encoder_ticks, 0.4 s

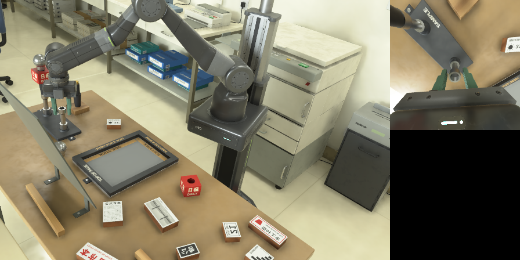R joints 45 61 56 0 63 96, 473 -510 897, 0 0 -100, -63 78 0, 38. Torso joints 496. Base. Camera 1271 410 1609, -77 -35 -54, -48 87 12
2562,2741,2686,2045,2763,3140,38,496,0,0,2048

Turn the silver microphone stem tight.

2563,2742,2684,2047,2765,2512,38,496,0,0,2048
